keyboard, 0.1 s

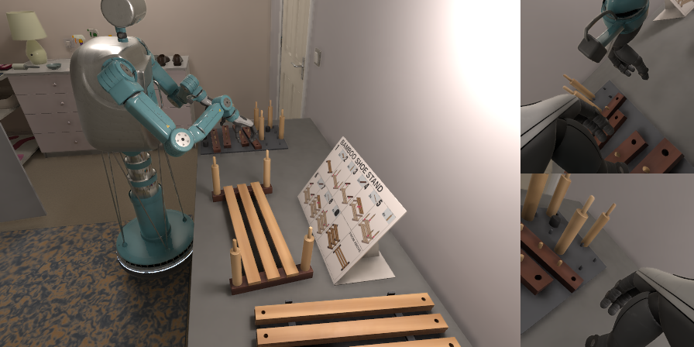R -68 665 1294, 0 100 0, 95 0 31, 42, tips 15 18 125, 22 75 126, 4 75 125. L -220 625 1395, 0 100 0, -99 0 -14, 42, tips 15 -18 124, 21 -75 126, 4 -75 125. Base. Camera 767, 0 55 83, 100 0 0

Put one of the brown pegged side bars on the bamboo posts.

B 6 19 -0.1
